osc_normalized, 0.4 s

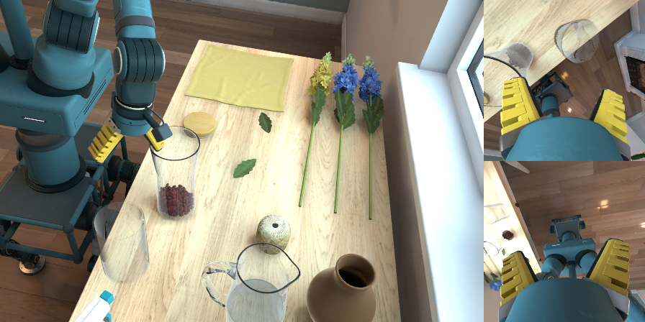R 428 -9 537, 0 0 -100, 0 -100 0, 87. L 389 429 276, 15 -15 -98, 69 -69 21, 83. Camera 967 694 889, -70 -5 -71, -16 98 9

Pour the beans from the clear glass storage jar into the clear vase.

[0.000, 0.000, 0.000, 0.000, 0.000, 0.000, -1.00, -0.050, -0.037, 0.038, 0.000, 0.000, 0.000, -1.00]
